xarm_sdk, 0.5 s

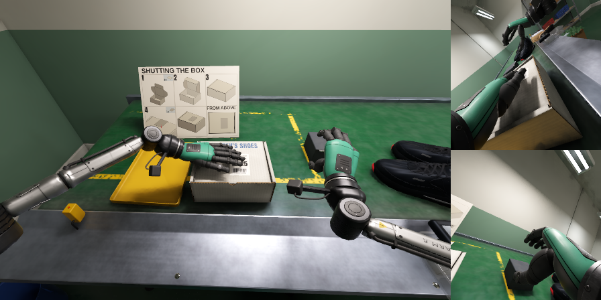R 531 -238 173, 82 -5 -57, 54 -29 79, 70, tips 14 4 124, 22 89 125, 4 89 125, -13 90 121, -27 91 109. L 533 54 60, 7 -35 -94, -9 93 -35, 26, tips 55 -104 74, 27 -141 100, 4 -150 105, -18 -143 100, -40 -123 85. Base. Head 2 35. Camera 139 3 513, 75 3 -66, 3 -100 0
right.set_servo_cartesian([530.7, -238.2, 173.0, 125.8, -12.2, 78.1])
right.set_gripper_position(619)
right.move_thumb(14.5, 4.1, 124.0)
right.move_index(21.5, 89.1, 125.2)
right.move_middle(3.9, 88.9, 125.1)
right.move_ring(-12.7, 89.7, 121.3)
right.move_little(-27.4, 90.6, 108.7)
left.set_servo_cartesian([532.8, 54.3, 59.9, -159.3, 2.0, -173.5])
left.set_gripper_position(234)
left.move_thumb(55.3, -104.1, 74.4)
left.move_index(27.4, -140.9, 99.6)
left.move_middle(4.2, -150.1, 105.4)
left.move_ring(-17.5, -142.6, 100.2)
left.move_little(-40.0, -122.7, 85.1)
base.move(0.0, 0.0, 0.0)
head.move(2.0, 35.0)

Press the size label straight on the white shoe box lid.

right.set_servo_cartesian([530.2, -238.0, 172.9, 125.8, -12.2, 78.1])
right.move_thumb(14.6, 4.2, 124.0)
right.move_index(21.5, 89.3, 125.2)
right.move_middle(3.9, 89.1, 125.1)
right.move_ring(-12.6, 89.9, 121.3)
right.move_little(-27.6, 91.5, 108.8)
left.set_servo_cartesian([512.8, 128.0, 117.7, -154.4, 1.3, -163.9])
left.set_gripper_position(255)
left.move_thumb(55.3, -103.9, 74.9)
left.move_index(26.9, -143.2, 97.4)
left.move_middle(4.5, -152.6, 102.7)
left.move_ring(-17.6, -143.7, 98.0)
left.move_little(-40.0, -122.4, 85.1)
